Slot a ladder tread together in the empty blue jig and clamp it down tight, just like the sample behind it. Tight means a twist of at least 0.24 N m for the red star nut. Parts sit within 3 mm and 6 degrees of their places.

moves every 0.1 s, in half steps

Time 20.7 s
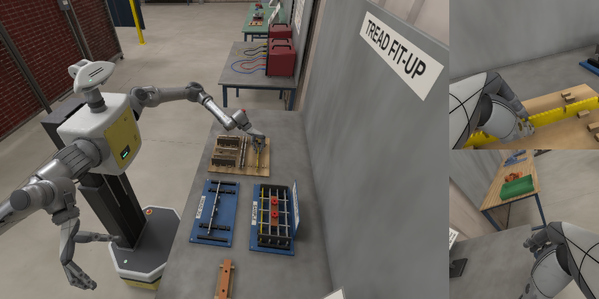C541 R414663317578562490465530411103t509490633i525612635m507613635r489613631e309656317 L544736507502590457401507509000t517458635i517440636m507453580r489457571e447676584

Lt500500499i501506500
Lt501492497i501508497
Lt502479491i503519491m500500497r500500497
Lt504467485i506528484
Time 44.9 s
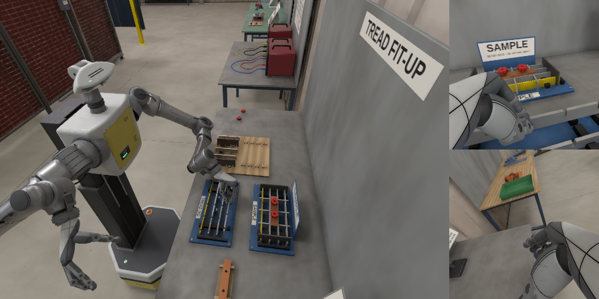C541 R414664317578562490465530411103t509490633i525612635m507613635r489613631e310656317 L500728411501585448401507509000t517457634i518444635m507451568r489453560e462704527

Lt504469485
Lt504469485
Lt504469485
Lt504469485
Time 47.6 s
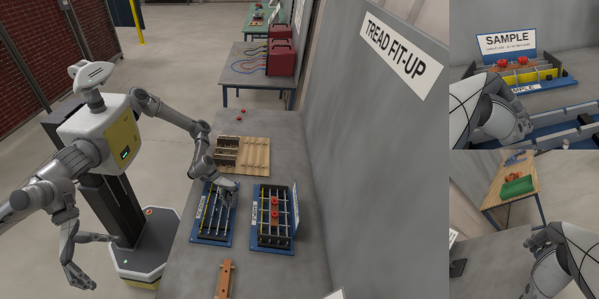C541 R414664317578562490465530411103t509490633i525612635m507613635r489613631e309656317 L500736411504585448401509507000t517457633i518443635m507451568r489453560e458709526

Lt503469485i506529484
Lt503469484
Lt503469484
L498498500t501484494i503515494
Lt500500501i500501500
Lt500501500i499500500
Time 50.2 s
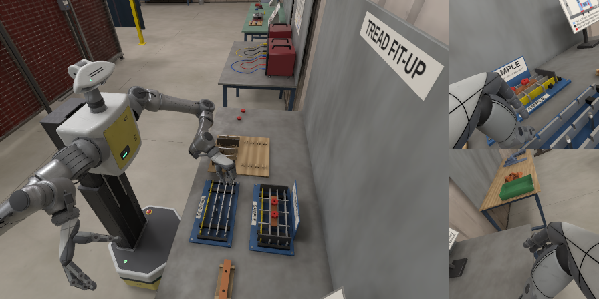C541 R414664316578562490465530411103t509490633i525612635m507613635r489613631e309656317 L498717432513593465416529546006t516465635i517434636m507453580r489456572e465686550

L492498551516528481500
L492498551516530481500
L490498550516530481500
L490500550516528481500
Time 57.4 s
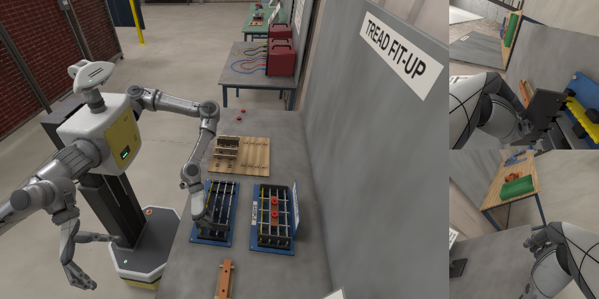C541 R414663317578562490465530411103t509490633i525612635m507613635r489613631e310656317 L480721379555582483518508598000t517456634i518442635m507452568r489454560e477659495

Lt504469485
Lt504469485
Lt504469485
Lt504469485
L501496504t504469485
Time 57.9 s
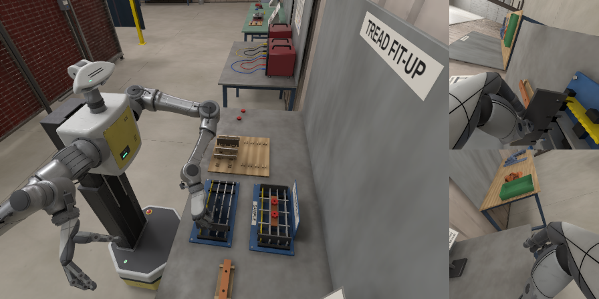C541 R414664316578562490465530411103t509490633i525612635m507613635r489613631e309656317 L480721379555582483519508598000t517456634i518442635m507452568r489454560e477660495

Lt504469485
L499496502t504469485
Lt504469485
Lt504469485
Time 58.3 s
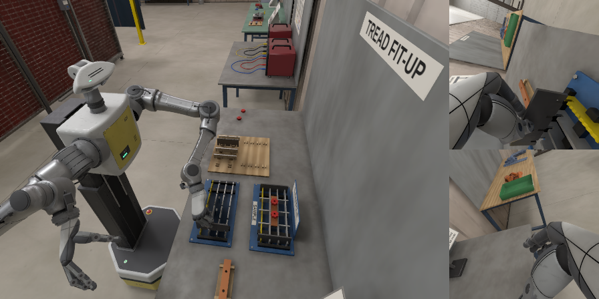C541 R414664316578562490465530411103t509490633i525612635m507613635r489613631e309656317 L481721379555582483518508598000t517456634i518442635m507452568r489454560e477659495

L499496502498500499500t504469485
L499498502496500499500t504469485
L499502502t504470485
L499506502t504470485
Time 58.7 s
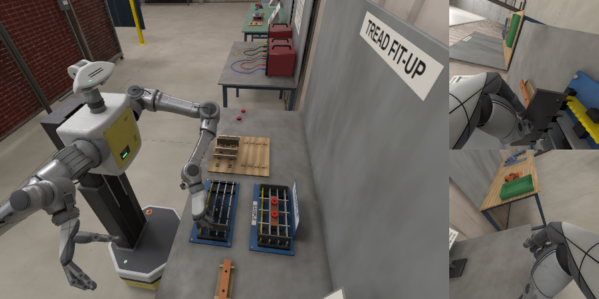C541 R414664316578562490465530411103t509490633i525612635m507613635r489613631e309656317 L481721379555581481518510598000t517456634i518442635m507452568r489454560e477661496

L499508502t504469485
L496508501t504469485
L496506501t504470485
L497506503t504470485
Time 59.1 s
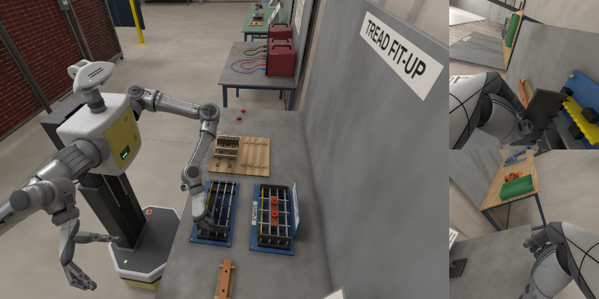C541 R414664316578562490465530411103t509490633i525612635m507613635r489613631e309656317 L481724378555581481518510598000t517456634i518442635m507452568r489454560e477663496

L499506502t504469485
L499508502t504469485
L499508502t504470485
L497508503t504470485
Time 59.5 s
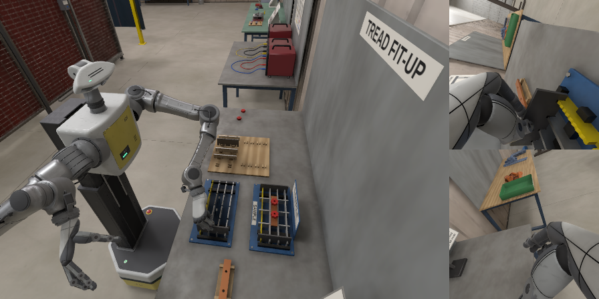C541 R414664316578562490465530411103t509490633i525612635m507613635r489613631e309656317 L481726378555581481518510598000t517456634i518442635m507452568r489454560e476666496

L497506503t504470485
L497506503t504470485
L499506502t504470485
L499508502t504470485
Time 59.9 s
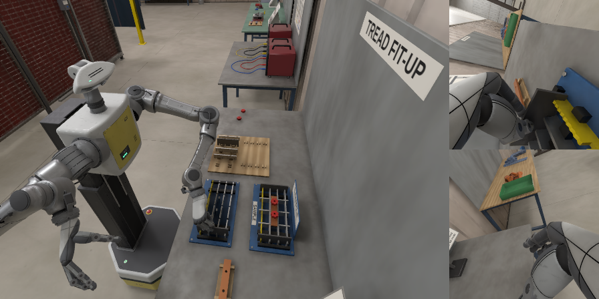C541 R414664316578562490465530411103t509490633i525612635m507613635r489613631e309656317 L481728378555581481519510598000t517456634i518442635m507452568r489454560e476668496

L499508502t504470485
L499506502t504470485
L499504502t504470485
Lt504470485
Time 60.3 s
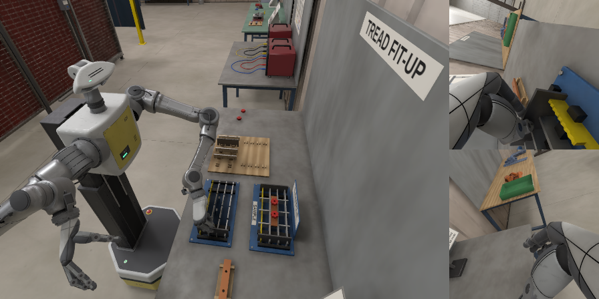C541 R414663316578562490465530411103t509490633i525612635m507613635r489613631e309656317 L481730378555581481518510598000t517456634i518442635m507452568r489454560e475669496

Lt504470485
Lt504470485
Lt504470485
Lt502484494i503517493
Lt500499500i500501500
Lt500501500i499500500
L499500502i499500500
Lt500500499i500500499
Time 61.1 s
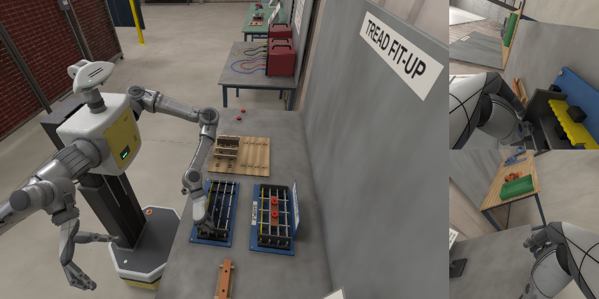C541 R414664316578562490465530411103t509490633i525612635m507613635r489613631e309656317 L481730378555581481518510598000t517459634i518440636m507452567r489454560e475670496

Lt500500499i500499499
Lt499505500i499495499m500500501r500500501
Lt499507500i499493499m500500502r500502505
Li499495500m500501508r500503507
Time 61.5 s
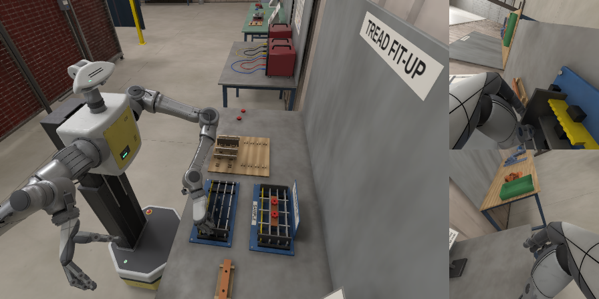C541 R414664316578562490465530411103t509490633i525612635m507613635r489613631e309656317 L481730378555581481518510598005t516464634i517434634m507452569r489455563e475670496

Lt499502501i499498501m500501505r500502507
L497490503m500501507r500501505
L497480503m500500506r500500504
L501460510i500501500
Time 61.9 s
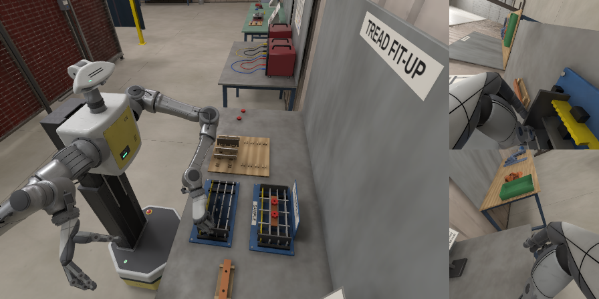C541 R414664316578562490465530411103t509490633i525612635m507613635r489613631e309656317 L481728379555581481519510598006t516465635i517433636m507453578r489457570e476668496

L502440522e514442515
L502440547m500500501
L506458579
L509478601
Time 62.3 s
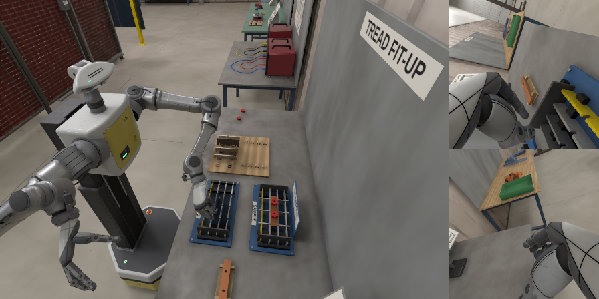C541 R414664316578562490465530411103t509490633i525612635m507613635r489613631e310656317 L482717391556581481519510598006t516465635i517434636m507453580r489457571e479658506

L509492609
L509498609e497486602
L509500607502500501500
L509500607
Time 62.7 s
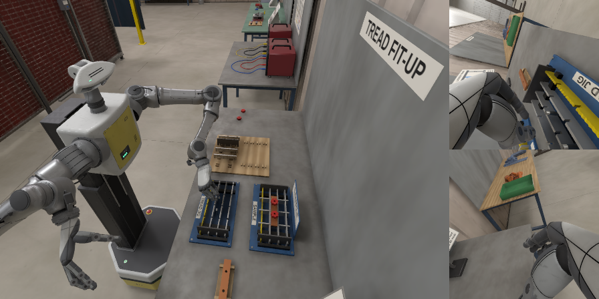C541 R414663317578562490465530411103t509490633i525612635m507613635r489613631e309656317 L485717414556581481519510598006t516465635i517434636m507453580r489457571e479656528

L509502609
L510502611
L510500611
L509502609e458476602
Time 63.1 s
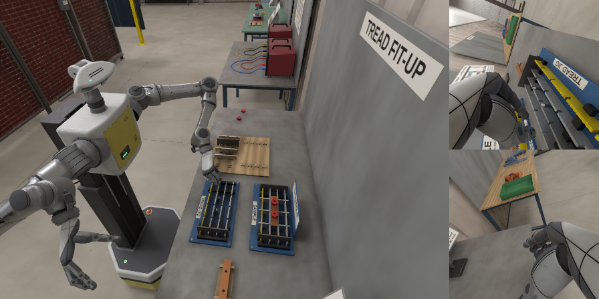C541 R414663317578562490465530411103t509490633i525612635m507613635r489613631e309656317 L488717437555581481519510598006t516465635i517434636m507453580r489457571e473654552

L511502609
L511502609
L509502609
L510500611
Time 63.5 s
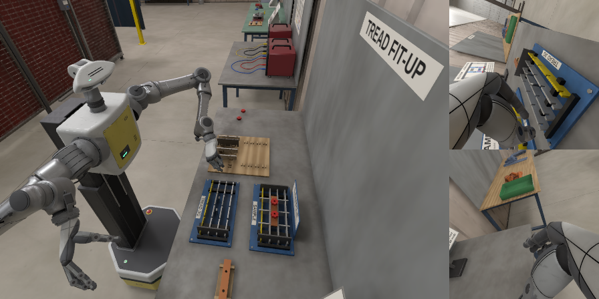C541 R414664316578562490465530411103t509490633i525612635m507613635r489613631e309656317 L490717460555581481519510598006t516465635i517434636m507453580r489457571e461649573

L509500609
L509500609
L509502609502500501500
L511502609
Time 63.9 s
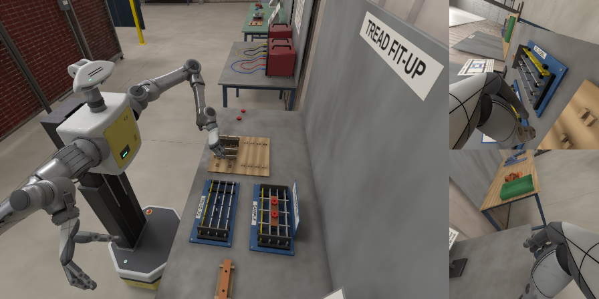C541 R414663317578562490465530411103t509490633i525612635m507613635r489613631e309656317 L493717483555581482519509598006t516465635i517434636m507453580r489457571e446643589

L511500609
L509500609
L509500609
L509500607
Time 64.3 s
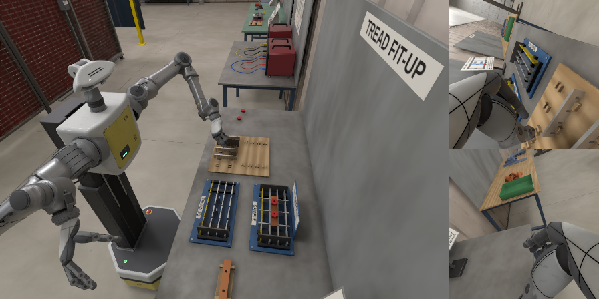C541 R414663317578562490465530411103t509490633i525612635m507613635r489613631e309656317 L496717506555581482519509598006t516465635i517434636m507453580r489457571e431636599

L511500607502500500500
L510506603
L509516593
L505522569
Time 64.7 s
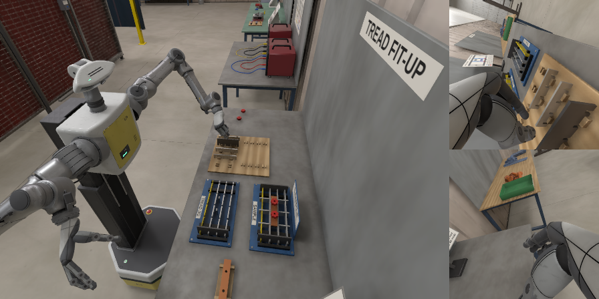C541 R414663317578562490465530411103t509490633i525612635m507613635r489613631e309656317 L498719526555581482519509598006t516465635i517434636m507453580r489457571e421632603

L503524536
L500520515
L499510502
hold
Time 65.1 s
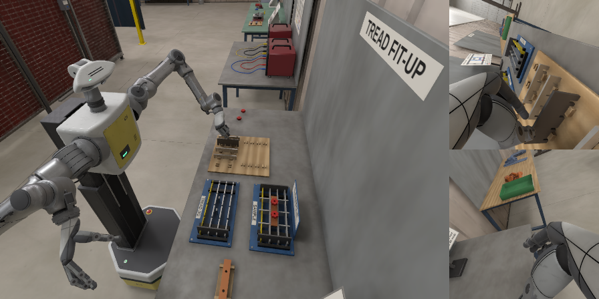C541 R414663317578562490465530411103t509490633i525612635m507613635r489613631e309656317 L499723529555582482519508598006t516465635i517434636m507453580r489457571e420633604

hold
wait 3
L500498498
hold
hold
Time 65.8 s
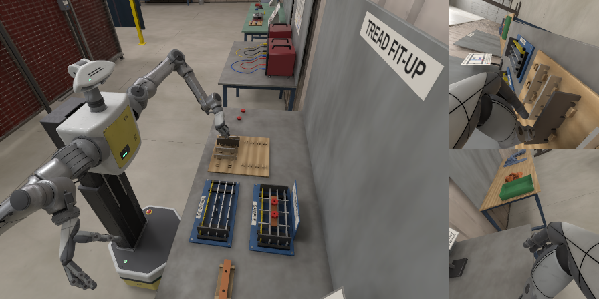C541 R414663317578562490465530411103t509490633i525612635m507613635r489613631e309656317 L499723529555582482519508598006t516465635i517434636m507453580r489457571e421633604

hold
L498506500
L496516499
L496524499
L498526499t500497500i500502500
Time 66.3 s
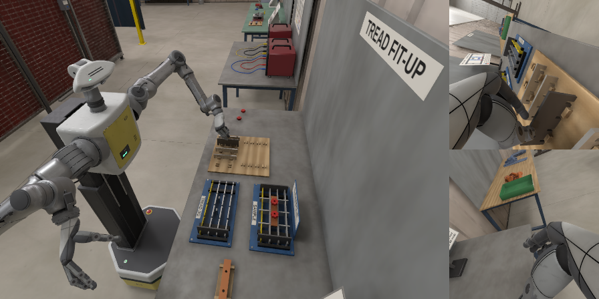C541 R414663317578562490465530411103t509490633i525612635m507613635r489613631e309656317 L499726529555582482519508598006t516465635i517434636m507453580r489457571e421635604

L498524499t501493500i501505500
L496518501500498500500i501505500
L496510501t501494500i501506500
Lt501494500i500505500
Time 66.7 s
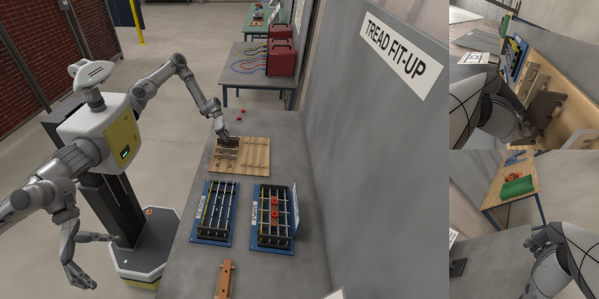C541 R414663317578562490465530411103t509490633i525612635m507613635r489613631e309656317 L498730529555582483518508598000t517459635i518439636m507453580r489457571e422638604

Lt500499500i500505500
Lt501487495i502513495m500500499r500500499
Lt503475488i505525488m500500496r500500497
Lt505465482i507532482
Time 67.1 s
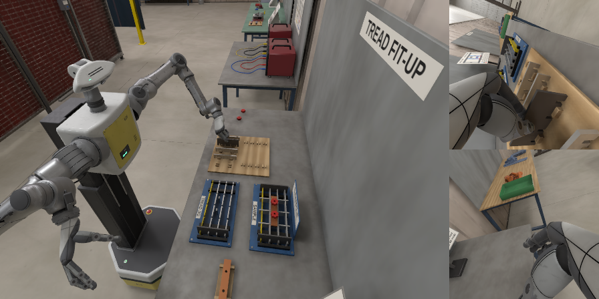C541 R414663317578562490465530411103t509490633i525612635m507613635r489613631e309656317 L498730529555582483518508598000t517457635i518442636m507453578r489456570e422638604

L498496500t504466483m500500497r500500497
L498486499t504466483m500500497r500500497
L498472499t504466483m500500497r500500497
L498448499t504466483m500500497r500499497
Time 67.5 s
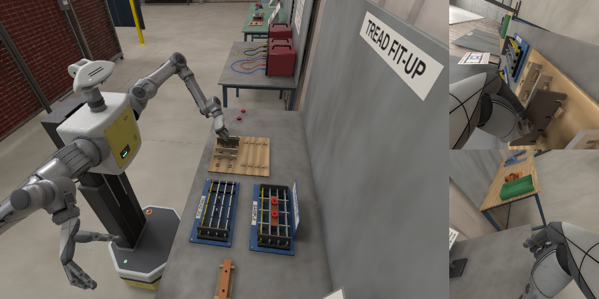C541 R414663317578562490465530411103t509490633i525612635m507613635r489613631e309656317 L498728529555582483518508598000t517456634i518442636m507453574r489456566e422637604

L496428493t504466483m500500497r500499497
L494430460t504467483i507532482m500500497r500499497
L492446428t504467483m500500497r500499497
L493470407t504467483m500499497
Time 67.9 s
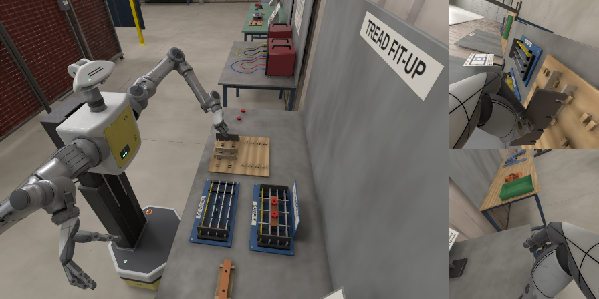C541 R413663317578562490465530411103t509490633i525612635m507613635r489613631e309656317 L497715521555582483518508598000t517456634i518442636m507453570r489455562e421630603

L493488399t504467483r500499499
L490496397t504467483r500499499
L490496397t504467484
L488496398t504467484
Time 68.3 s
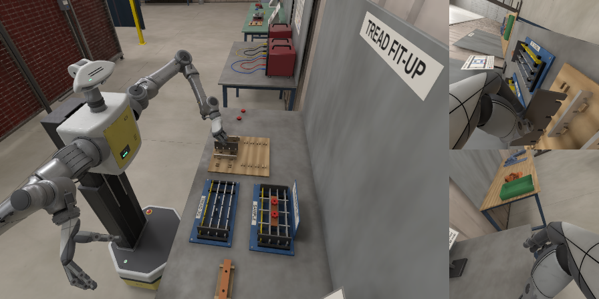C541 R414663317578562490465530411103t509490633i525612635m507613635r489613631e309656317 L496714499555582483518508598000t517456634i518442636m507452568r489454560e434633596

L488496398t504467483
L490496397t504467483
L490496397t504467483
L490496397t504467483
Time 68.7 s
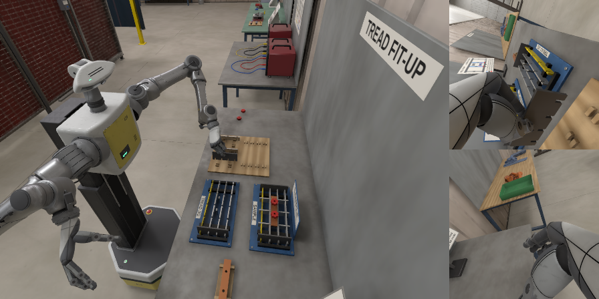C541 R414663317578562490465530411103t509490633i525612635m507613635r489613631e309656317 L494714477555582483518508598000t517456634i518442636m507452568r489454560e450637585

L488496398t504467484
L488498398t504467484
L489502402t504467484
L490514420t503467484
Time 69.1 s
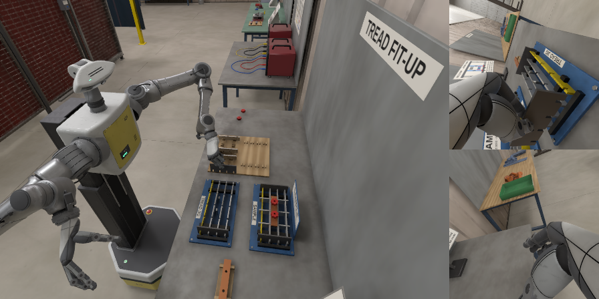C541 R414663317578562490465530411103t509490633i525612635m507613635r489613631e309656317 L492714454555582483518508598000t517456634i518442636m507452568r489454560e464642568

L493524442t503467483
L495528470t503467483
L496524491t503467483
L498514500t503467484
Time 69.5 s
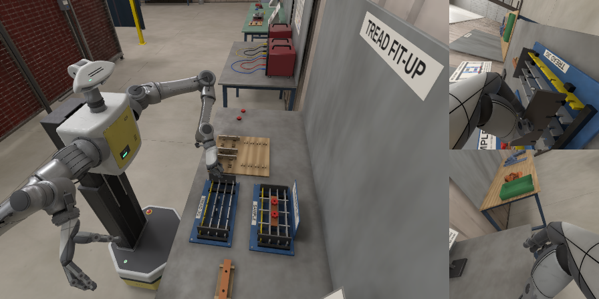C541 R414664316578562490465530411103t509490633i525612635m507613635r489613631e309656317 L491720446555582483518508598000t517456634i518442636m507452568r489454560e469649561

L499502502t503467484
Lt503467484
Lt503467484
Lt503467484
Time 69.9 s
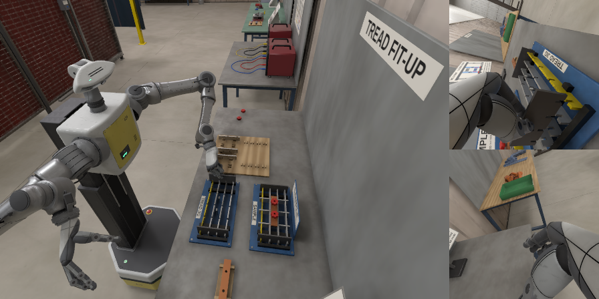C541 R414664316578562490465530411103t509490633i525612635m507613635r489613631e309656317 L491721446555582483518508598000t517456634i518442636m507452568r489454560e469650561

Lt503467484
Lt503467484
L497498505t503467484
Lt503467484
Lt503467484
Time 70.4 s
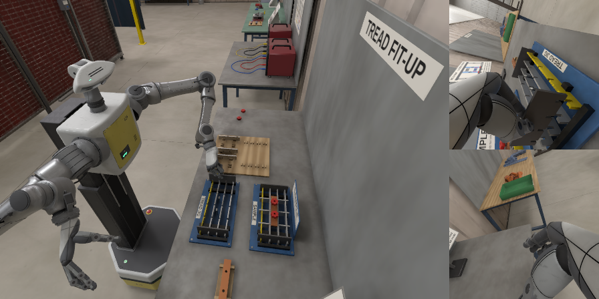C541 R414664316578562490465530411103t509490633i525612635m507613635r489613631e309656317 L491721446555582483518508598000t517456634i518442636m507452568r489454560e469651561

L499496502t503467484
Lt503467484
L499498502t503467484
L498500500498502500500t503467484
L498502500t503467484
L499506502t503467484
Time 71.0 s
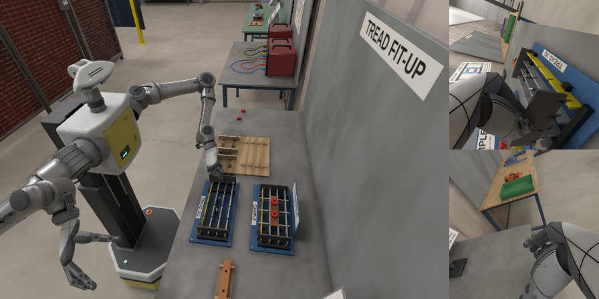C541 R414664316578562490465530411103t509490633i525612635m507613635r489613631e309656317 L491722446555582482519509598000t517456634i518442636m507452568r489454560e469651561

L497508503t503467484
L497508503t503467484
L498506500t503467484
L498506500t503467484
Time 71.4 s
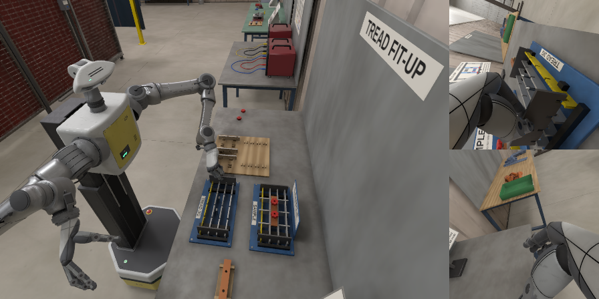C541 R414663316578562490465530411103t509490633i525612635m507613635r489613631e309656317 L491724446555582482519509598000t517456634i518442636m507452568r489454560e468653561

L497508503t503467484
L497508503t503467484e501504498
L499506502t503467484
L499506502t503467484
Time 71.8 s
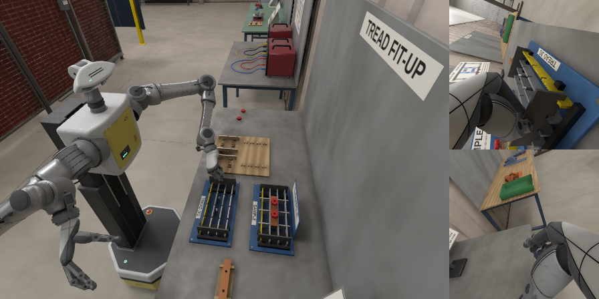C541 R414663316578562490465530411103t509490633i525612635m507613635r489613631e309656317 L491726446555582482519509598000t517456634i518442636m507452568r489454560e469655561

L499508502t503467484
L499508502t503467484
L497508503t503467484
L497508503t503467484
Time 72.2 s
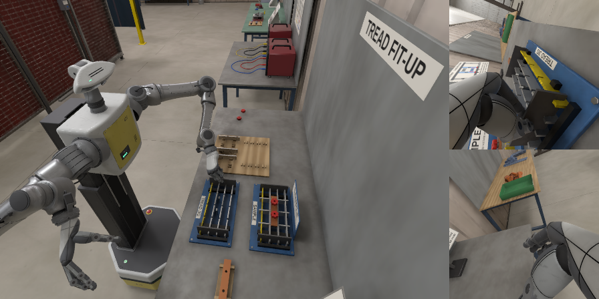C541 R414664316578562490465530411103t509490633i525612635m507613635r489613631e309656317 L491728446555582482519509598000t517456634i518442636m507452568r489454560e468657561

L499508502t503467484
L499508502t502467484
L499504502t502467484
Lt502467484
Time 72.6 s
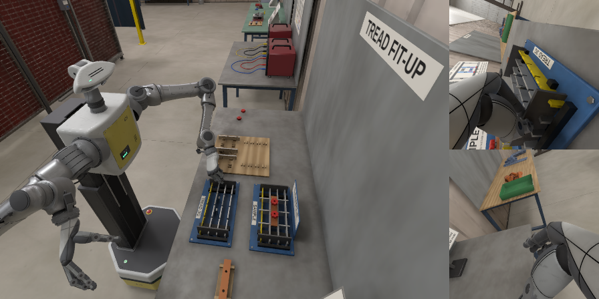C541 R414664316578562490465530411103t509490633i525612635m507613635r489613631e309656317 L491730446555582482519509598000t517456634i518442636m507452568r489454560e468659561

Lt502467484
Lt502467484
Lt502467484
L499500502t500483494i503518493
Lt500501500i500501500
Li500499500
hold
Lt500500499i500500499
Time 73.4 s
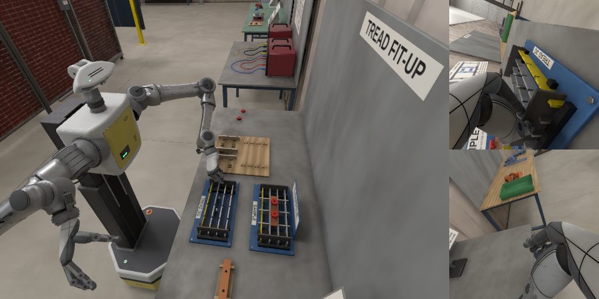C541 R414664316578562490465530411103t509490633i525612635m507613635r489613631e309656317 L491730446555582482519509598000t517458635i517440636m507452568r489454560e468659561

Lt500501500i500500499
Lt499505500i499496500m500500501r500500501
Lt499508500i499493500m500501505r500502505
Lt499505500i499493500m500501504r500501506
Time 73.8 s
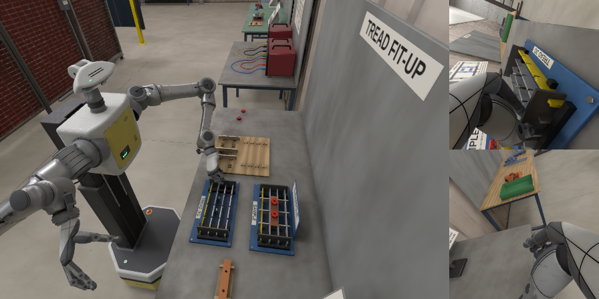C541 R414664316578562490465530411103t509490633i525612635m507613635r489613631e309656317 L491730446555582482519509598003t516463634i517436636m507452570r489454562e468659561

Li500498500m500503505r500501506
Lm500502505r500501506
hold
L499492502r500501503
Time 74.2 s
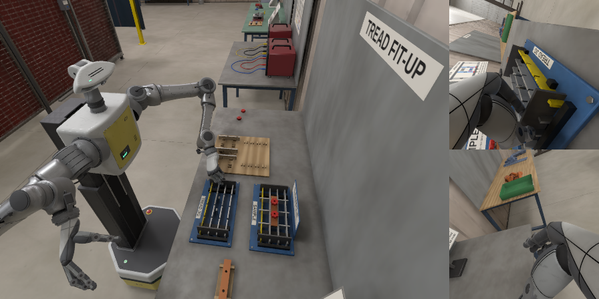C541 R414664316578562490465530411103t509490633i525612635m507613635r489613631e309656317 L491730446555582482519509598005t516465634i517433636m507455577r489456570e468659561

L499480502m500499502
L499464511
L499446527m500499502
L499446554
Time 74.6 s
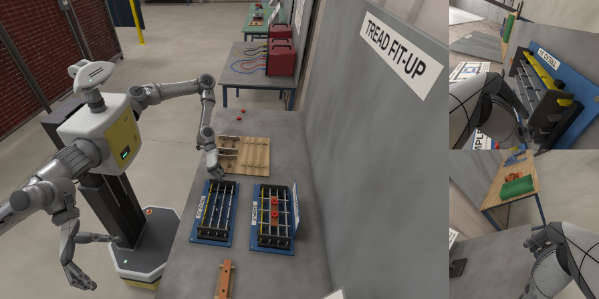C541 R414664316578562490465530411103t509490633i525612635m507613635r489613631e309656317 L491723448555582482519509598006t516465634i517434636m507454579r489457571e467653563

L503464584500500502500m499499502
L505484602
L507496608500500502500
L505500608
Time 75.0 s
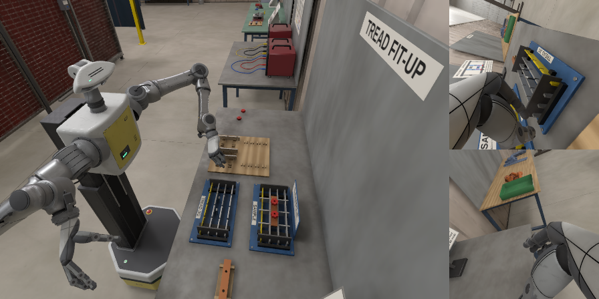C541 R414663317578562490465530411103t509490633i525612635m507613635r489613631e309656317 L493719468554582482519509598006t516465634i517434636m506453580r489457571e456644580

L505500608500500502500
L504502606501500504500
L506508604
L504520588
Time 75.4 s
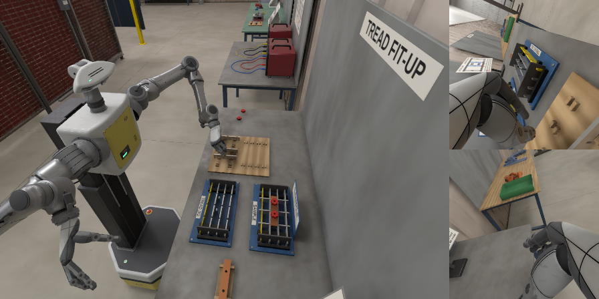C541 R414663317578562490465530411103t509490633i525612635m507613635r489613631e309656317 L494719490553583482519509598006t516465634i517434636m506453580r489457571e441639593

L504536565502498501500
L502544539
L500538515
L499524502500500500500
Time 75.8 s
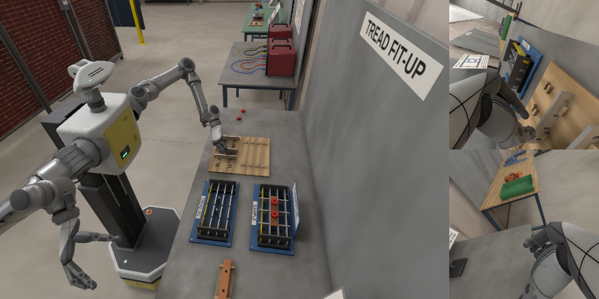C541 R414663317578562490465530411103t509490633i525612635m507613635r489613631e309656317 L495727500552583483518508598006t516465634i517434636m506453580r489457571e436644597

hold
hold
hold
hold
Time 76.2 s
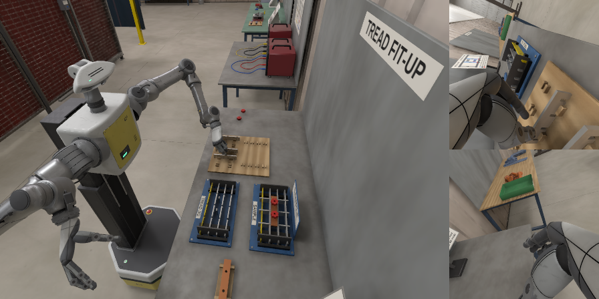C541 R414663317578562490465530411103t509490633i525612635m507613635r489613631e309656317 L495729500552583483518508598006t516465634i517434636m506453580r489457571e436645597

hold
L498500500
L498500499
hold
L498498500
hold
L498500500
